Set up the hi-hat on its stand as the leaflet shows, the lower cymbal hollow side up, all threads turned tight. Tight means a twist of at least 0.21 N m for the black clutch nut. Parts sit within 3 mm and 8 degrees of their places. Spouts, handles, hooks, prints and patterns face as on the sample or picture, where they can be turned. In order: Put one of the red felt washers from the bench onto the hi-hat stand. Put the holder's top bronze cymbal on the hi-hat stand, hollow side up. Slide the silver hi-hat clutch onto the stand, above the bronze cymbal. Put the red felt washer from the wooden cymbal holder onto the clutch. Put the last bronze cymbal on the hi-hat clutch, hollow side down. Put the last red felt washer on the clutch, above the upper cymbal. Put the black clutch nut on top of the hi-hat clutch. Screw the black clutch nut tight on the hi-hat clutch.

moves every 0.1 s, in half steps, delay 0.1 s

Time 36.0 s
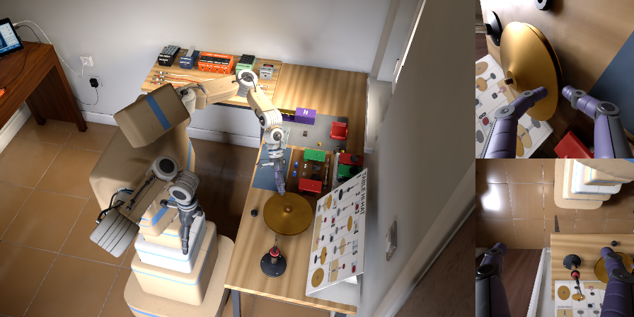C550 R459784413500600500525500597126t500426646i500574647e420719374 L538855501514574434484567573020t500519646i500482646e501785592

L500494491
L501490484
L502486486499500498500
L499486494495500498500
L497486499487500495500t500499500
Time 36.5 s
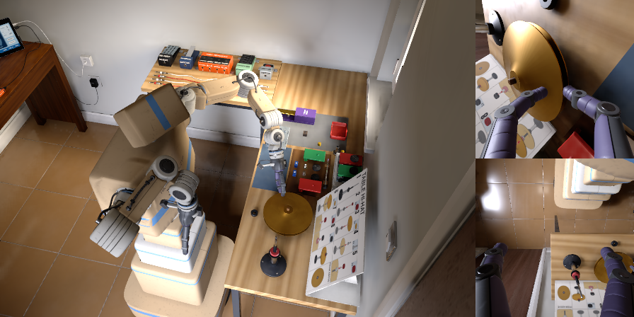C550 R459784413500600500525500597126t500426646i500574647e420719374 L539854499514574434485567572021t500520646i500482646e501785591

L498490501481500493500
L498492501478500495500t500497499
L496494502473502495500
L497496504472500493500
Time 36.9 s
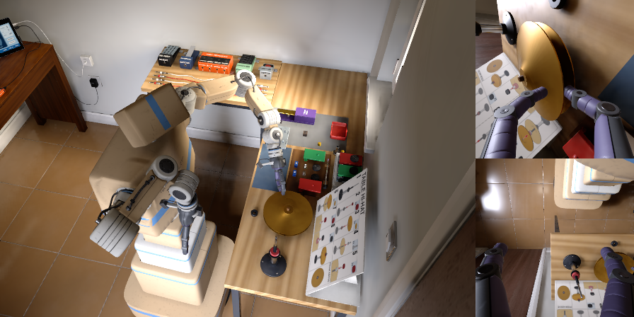C550 R459784413500600500525500597126t500426646i500574647e420719374 L539852499516562423488579560020t500519646i500482646e497789597

L498496505471500494500t500498500
L497496504471500494500t500499500
L497498504470500492500
L497498504467500491500
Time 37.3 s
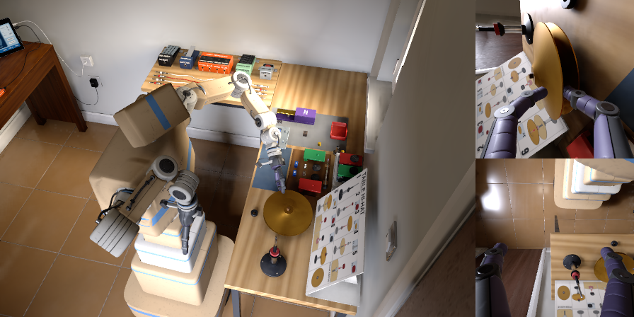C550 R459784414500600500525500597126t500426646i500574647e420719374 L539851500519543412491590542019t500518646i500482646e492795600

L497498504467500491500
L497498504468498493500
L496498502471500494500
L499498494478500495500
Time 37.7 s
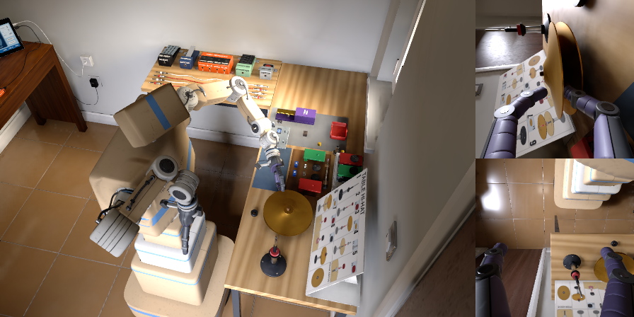C550 R459784414500600500525500597126t500426646i500574647e420719374 L539851500520523405495597523019t500518646i500482646e489803600

L500496487487500495500
L498496487
L499496494497498499500
hold
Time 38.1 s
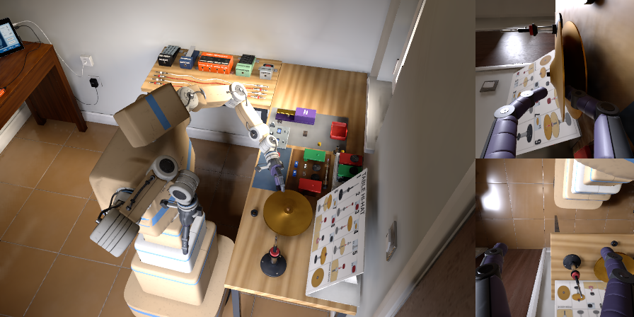C550 R459784414500600500525500597126t500426646i500574647e420719374 L539851498521514403498599514020t500518646i500482646e488807598

Li500505500
Lt500499500
Lt500499500
Lt500499500i500505500
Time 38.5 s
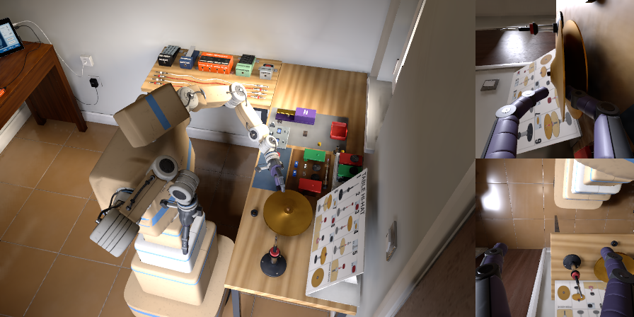C550 R459784414500600500525500597126t500426646i500574647e420719374 L539851498521514403498599514016t500519646i500486647e488807598

Lt500499500i500505500
Lt500500499i500505500
Li500505500
Li500505500
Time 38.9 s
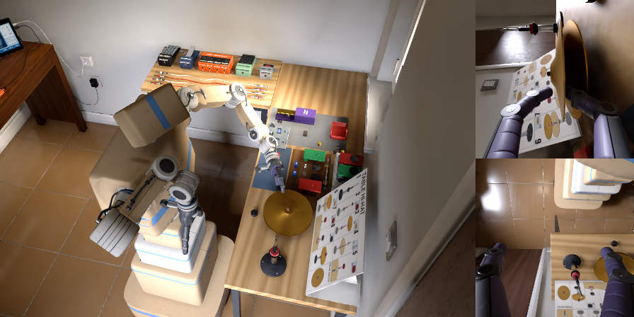C550 R459784414500600500525500597126t500426646i500574647e420719374 L539851498521514403498599514012t500519646i500491647e488807598

Lt500496499i500504498
Lt500486495i500517490
Lt500475489i500530479
Lt500471484i500535472
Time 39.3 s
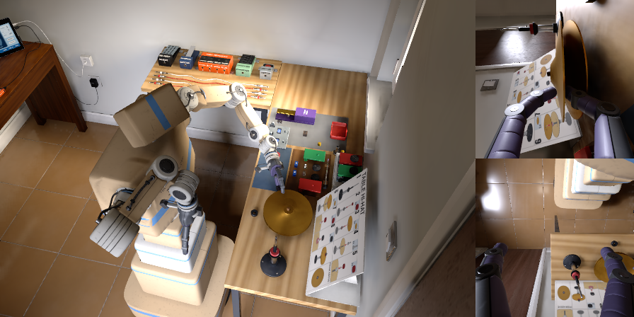C550 R459784414500600500525500597126t500426646i500574647e420719374 L539851498521514403498599514000t500514644i500500643e488807598

Li500532475
Lt500473485i500532475
hold
hold
L497486499488500497500i500533474
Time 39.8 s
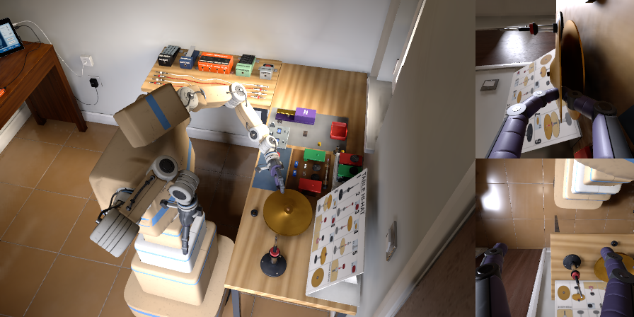C550 R459784414500600500525500597126t500426646i500574647e420719374 L539851498521514403498599514000t500512644i500501642e488807598

L499474498475500494500
L499466498467500491500
L499462498464500491500
L496454497467500491500
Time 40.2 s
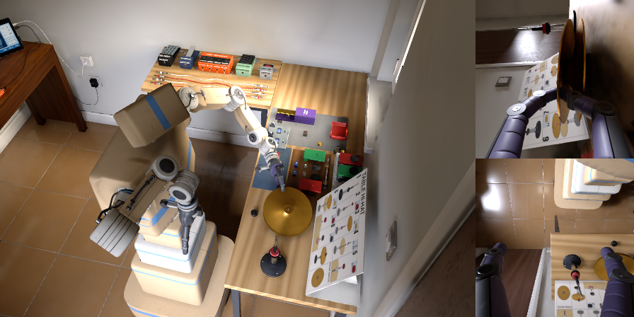C550 R459784414500600500525500597126t500426646i500574647e420719374 L539845498521492403502600493000t500512644i500499644e486814595

L497446499472500493500t500475485i500535471
L497434499480500494500e503502496
L497424499486500498500t500476486i500537469e507482510
L499416498495500498500
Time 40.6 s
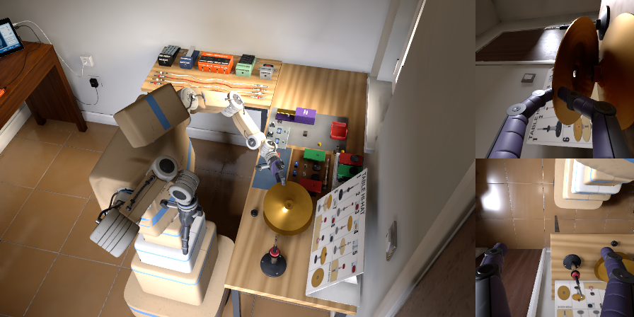C550 R459784413500600500525500597126t500426646i500574647e420719374 L539832498521478405505597478000t500511643i500498645e485814596

L501408497505498493500t500477487i500538467
L504406494526496481500
L504408489546496467500
L504416485554498450500
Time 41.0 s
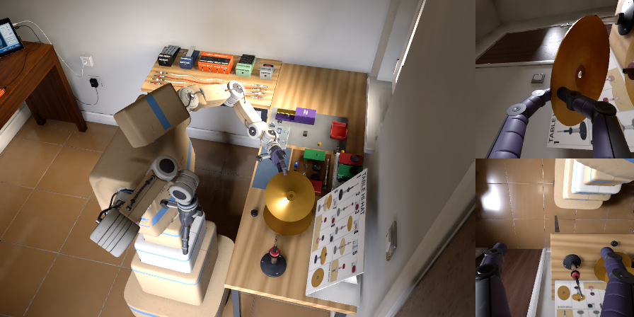C550 R459784414500600500525500597126t500426646i500574647e420719374 L540813496521492403518598496000t500511643i500498645e488798604

L503422483552502437500
L502426481547508426500t500477488i500539466
L499428480541512423500
L496434478535518421500
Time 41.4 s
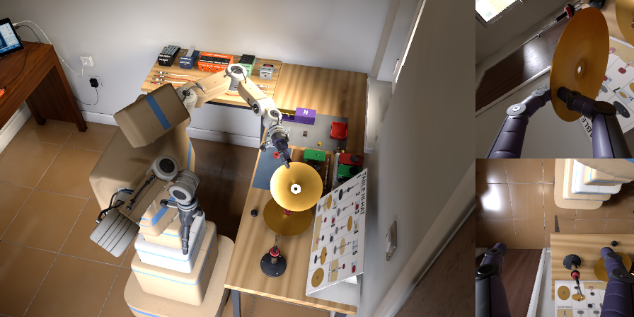C550 R459784414500600500525500597126t500426646i500574647e420719374 L541801493520514403559578523000t500511643i500498645e491783605

L496444478529520422500e524454480
L495452476525522419500e521460479
L491462473521524419500t500479489i500539465e518470478
L489472472518526418500e518476478
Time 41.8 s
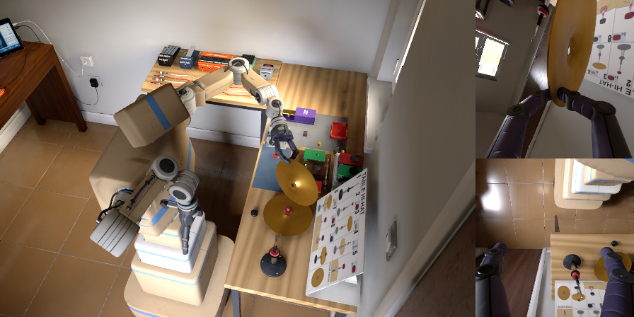C550 R459784413500600500525500597126t500426646i500574647e420719374 L540791488517524404593527523000t500510643i500498645e495775601

L485478469515528415500
L483488468509530418500
L479494466507530417500
L476502463506530415500
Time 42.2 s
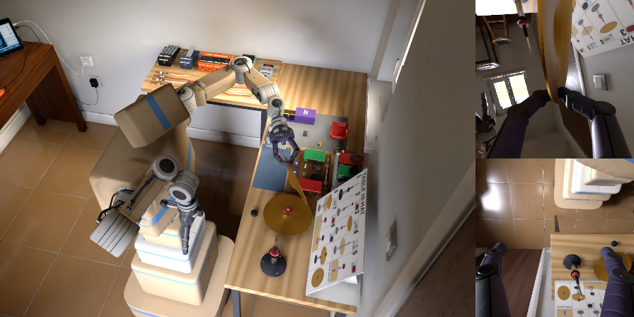C550 R459784413500600500525500597126t500426646i500574647e420719374 L538788482511525404594467502000t500511643i500499644e499772597

L472506460502530417500
L469512453497530419500e523506469
L462518443492532419500
L456522432486534420500
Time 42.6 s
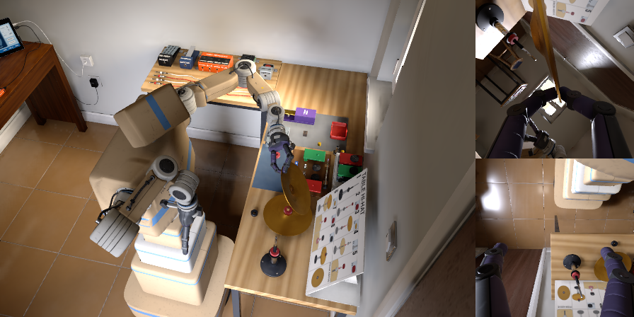C550 R459784413500600500525500597126t500426646i500574647e420720375 L531790472503521402558420485000t500511644i500499644e503773590

L454526427480532425500
L453530425476528436500
L453530425472524447500
L456528428468520460500
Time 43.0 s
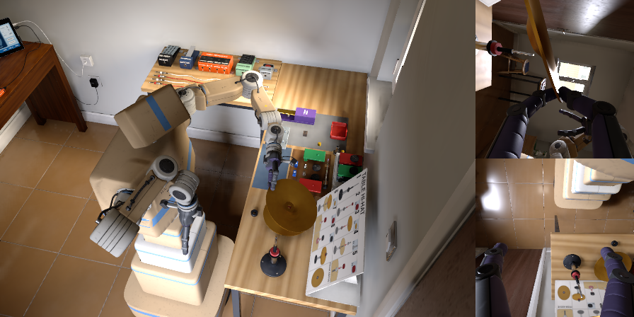C550 R459784413500600500525500597126t500426646i500574647e420720375 L522796456488508401508401491000t500512644i500499644e509783576

L460528431468518471500
L467522445473514480500
L477514462481508487500
L488504484489504492500
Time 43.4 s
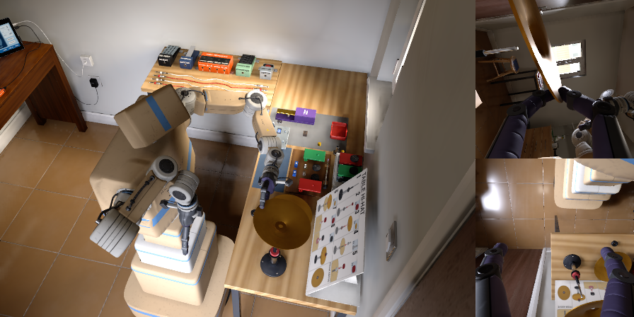C550 R459784413500600500525500597126t500426646i500574647e420720375 L514802443475491403490401511000t500512644i500499644e510794563

L494500496
hold
hold
hold
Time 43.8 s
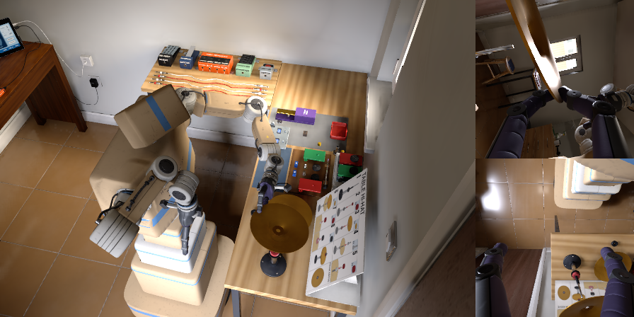C550 R459784413500600500525500597126t500426646i500574647e420720375 L513803442474489404488402514000t500512644i500499644e510795561

hold
L499494503
hold
hold
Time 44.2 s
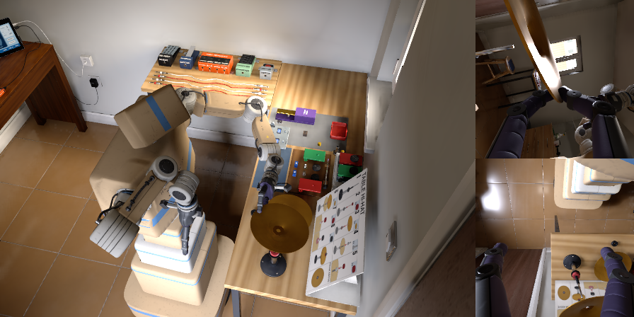C550 R459784413500600500525500597126t500426646i500574647e420720375 L513802442474489404488402514000t500512644i500499644e510794562

L497496504
hold
hold
L493500495503500488500
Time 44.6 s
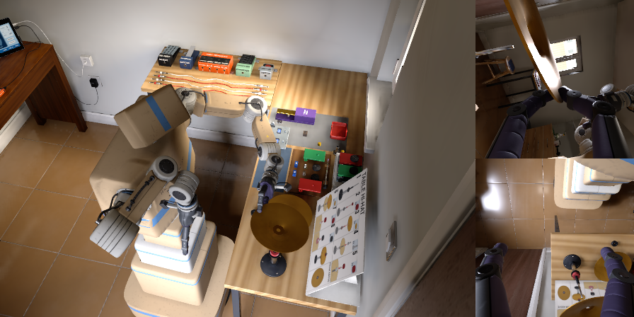C550 R459784413500600500525500597126t500426646i500574647e420720375 L513802442474490404488402514000t500512644i500499644e510794562

L488506488507498477500
L485514487508498476500
L487522491508500480500
L494526496505500487500
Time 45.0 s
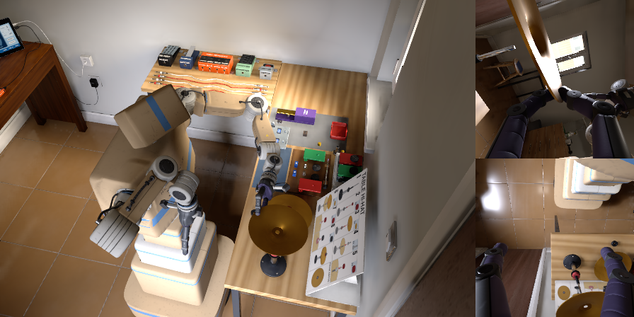C550 R459784413500600500525500597126t500426646i500574647e420720375 L511806439474499403474404508000t500512644i500499644e511791560

L498530501e497508490
L499534503e496518487
L496536502
L496546502
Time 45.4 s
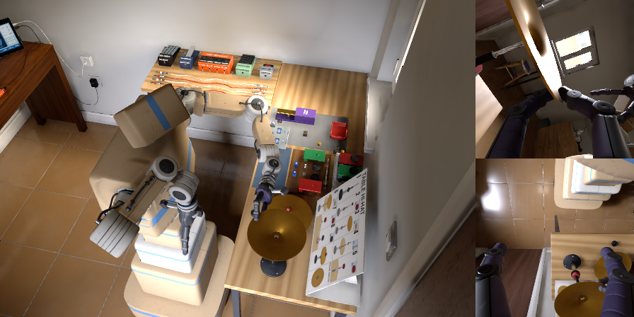C550 R459784413500600500525500597126t500426646i500574647e420719374 L511813439474501403472404507000t500512644i500499644e510793558

L498554501i500538465
L498550501
L496536502
L497528504
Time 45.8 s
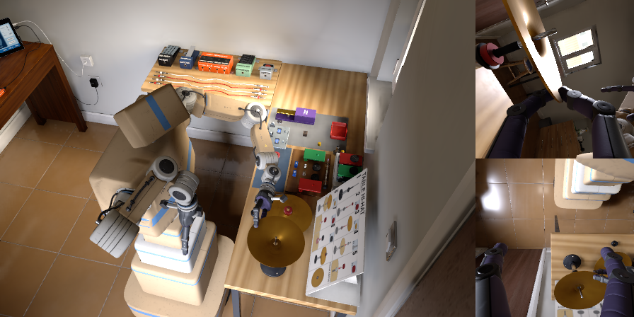C550 R459784413500600500525500597126t500426646i500574647e420719374 L511825439474501403472404507000t500512644i500499644e508800556

L499528503
L498532501
L498538501i500538464
L498532501
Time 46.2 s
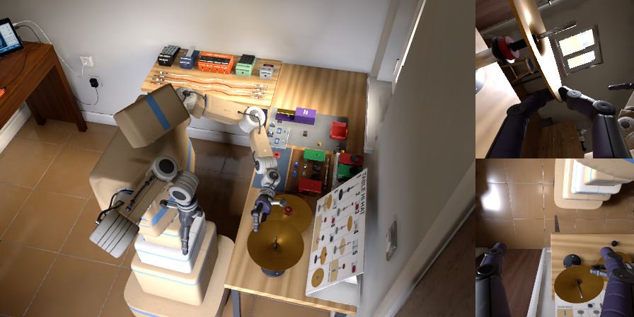C550 R459784413500600500525500597126t500426646i500574647e420719374 L511831439474500403472404507000t500512644i500499644e506805554

L497522504
L496510502
hold
hold
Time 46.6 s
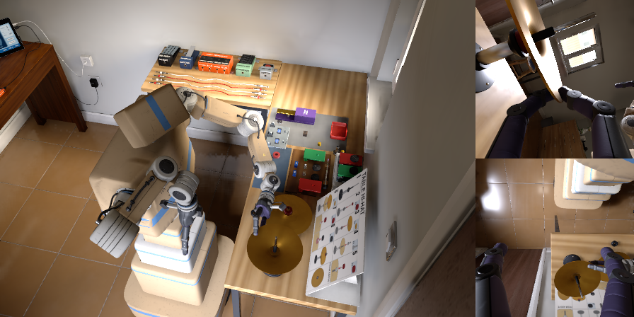C550 R459784413500600500525500597126t500426646i500574647e420719374 L511836439474500403472404507000t500512644i500499644e505807553

hold
L499496503500500500500t500488495i500523485
Lt500501500i500501500
Lt500502500i500498500
Lt500504500i500496500
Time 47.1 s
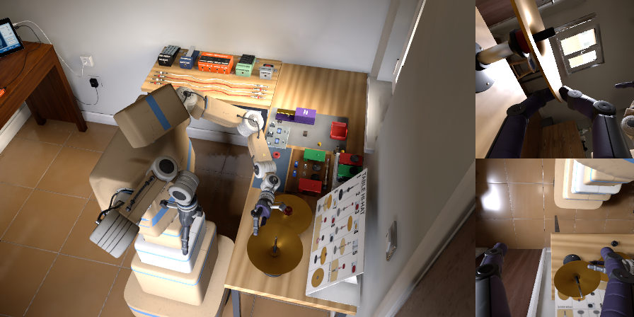C550 R459784413500600500525500597126t500426646i500574647e420719374 L511836439474501403472404507001t500515645i500497645e505807553

Lt500509500i500484500
Lt500512501i500480501
Lt500508501i500484502
Lt500500501i500492502
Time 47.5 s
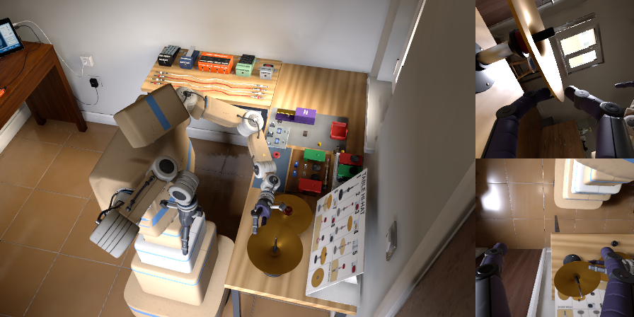C550 R459784413500600500525500597126t500426646i500574647e420719374 L511836439474501403472404507029t500525646i500480646e505807553

L490498507t500496500i500500501
L476498518t500496500
L472496534t500501500i500498500
L479496544502498499500
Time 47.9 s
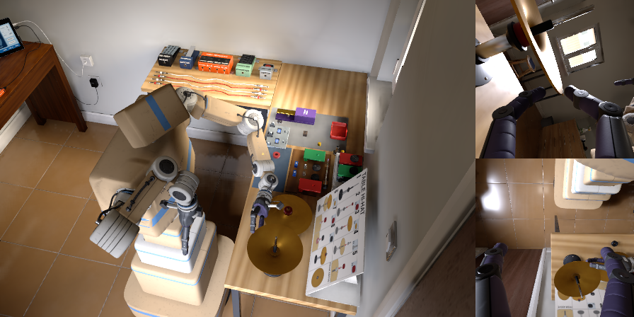C550 R459784413500600500525500597126t500426646i500574647e420719374 L507836444475501403472404507027t500522646i500479647e506806558

L502496555502494495500
L533496568502490490500
L556496580505486487500
L567496583506484484500
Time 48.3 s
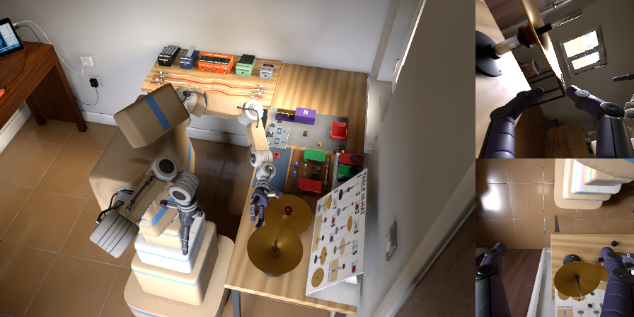C550 R459784413500600500525500597126t500426646i500574647e420719374 L513836456482504402465406502030t500524646i500477647e505802570

L569498584506484484500
L569500584506482484500
L567500583506482484500e489474547
L566500582507482483500
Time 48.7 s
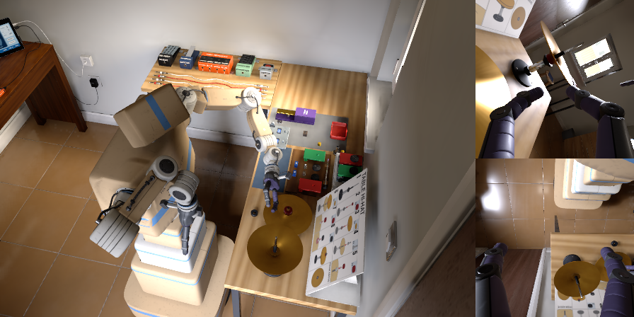C550 R459784413500600500525500597126t500426646i500574647e420719374 L531836476497511401454412492030t500524646i500477647e503796583

L568500581509482482500
L569504582509482482500
L569504582510482484500
L569504582512480483500
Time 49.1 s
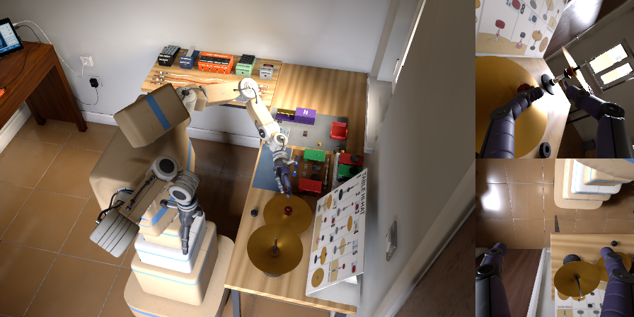C550 R459784413500600500525500597126t500426646i500574647e420719374 L544838491510516402446418480030t500524646i500477647e500792591

L569504582514480482500
L568504581515478481500
L565504580515478481500
L564506582518478482500
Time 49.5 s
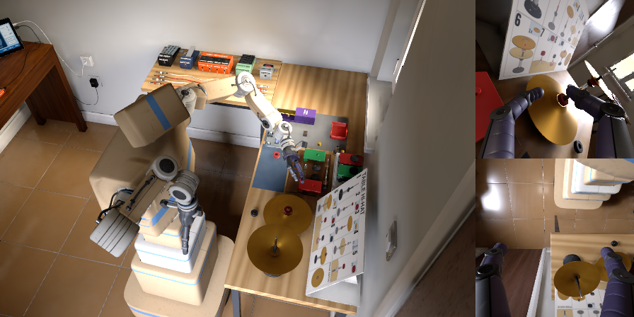C550 R459784414500600500525500597126t500426646i500574647e420719374 L561840511530525408440430461030t500524646i500477647e497789597

L565506584521478483500
L567506583523476482500
L563508581524476484500
L560508580526474485500
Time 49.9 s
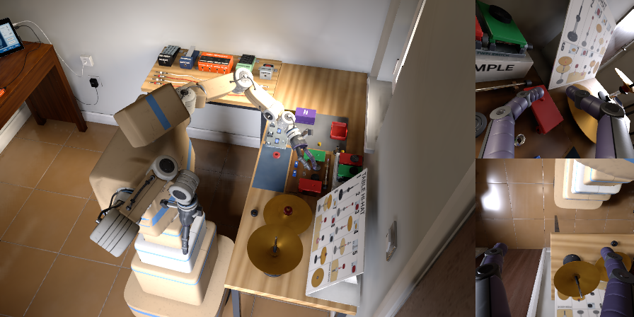C550 R459784414500600500525500597126t500426646i500574647e420719374 L576842529548535419440446441030t500524646i500477647e495787600

L555508578527474487500
L551506573529476486500
L547506571530476488500
L543506566530476492500e510480493
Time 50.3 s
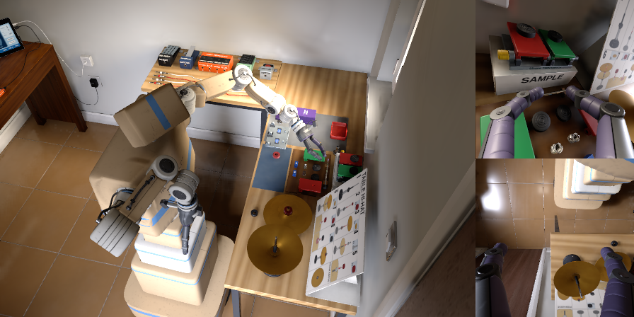C550 R459784414500600500525500597126t500426646i500574647e420719374 L587844544563543435447463424030t500524646i500477647e495784601

L538508560531478494500
L534506557531478496500
L528506553533478500500
L522506550534478501500
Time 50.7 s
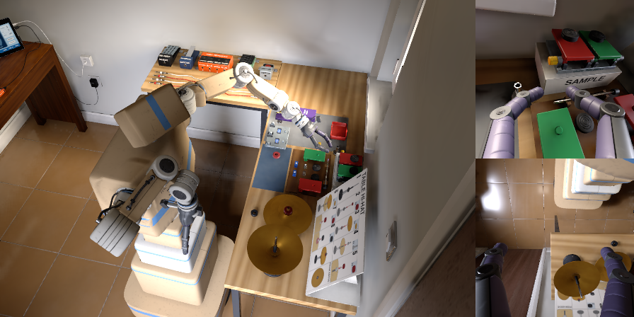C550 R459784414500600500525500597126t500426646i500574647e420719374 L595847557573554457459483410030t500524646i500477647e496780599

L516506543530480503500
L513504536524482504500
L509502524518486505500
L503498510510494502500
